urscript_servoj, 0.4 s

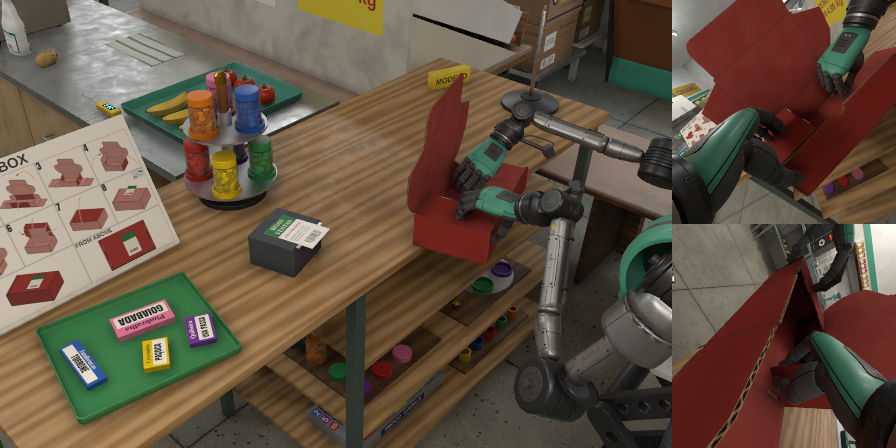R joints 60 30 -39 64 93 -76 -99, 618 -139 909, 39 23 -89, -28 95 13, 0, tips 17 33 123, 20 47 125, 4 42 123, -11 43 119, -28 49 109. L joints 29 16 -44 128 -13 -87 42, 484 21 970, 41 -3 -91, -91 6 -41, 69, tips 16 -4 126, 21 -86 125, 4 -91 125, -12 -84 121, -27 -84 109. Torso joints 257. Base. Camera -114 1103 1820, 56 -60 -58, -73 -68 -1
servoj([1.0454, 0.5217, -0.6806, 1.1193, 1.6311, -1.3336, -1.7305]) # right
rq_move(255) # right
set_thumb([0.017, 0.033, 0.123]) # right
set_index([0.020, 0.047, 0.125]) # right
set_middle([0.004, 0.042, 0.123]) # right
set_ring([-0.011, 0.043, 0.119]) # right
set_little([-0.028, 0.049, 0.109]) # right
servoj([0.5015, 0.2766, -0.7594, 2.2253, -0.2319, -1.5103, 0.7340]) # left
rq_move(72) # left
set_thumb([0.016, -0.004, 0.126]) # left
set_index([0.021, -0.086, 0.125]) # left
set_middle([0.004, -0.091, 0.125]) # left
set_ring([-0.012, -0.084, 0.121]) # left
set_little([-0.027, -0.084, 0.109]) # left
set_torso([0.257])
set_base([0.000, 0.000, 0.0000])

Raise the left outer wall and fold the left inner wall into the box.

servoj([1.0423, 0.5067, -0.6792, 1.0798, 1.6430, -1.3381, -1.7574]) # right
set_thumb([0.021, 0.065, 0.108]) # right
set_index([0.018, 0.029, 0.116]) # right
set_middle([0.006, 0.033, 0.117]) # right
set_ring([-0.011, 0.043, 0.120]) # right
servoj([0.4598, 0.4242, -0.6562, 2.2942, 0.0948, -1.3419, 0.5644]) # left
rq_move(119) # left
set_thumb([0.016, -0.008, 0.126]) # left
set_index([0.021, -0.082, 0.125]) # left
set_middle([0.004, -0.085, 0.125]) # left
set_ring([-0.012, -0.089, 0.121]) # left
set_little([-0.027, -0.090, 0.109]) # left
set_base([0.000, 0.000, 0.0002])
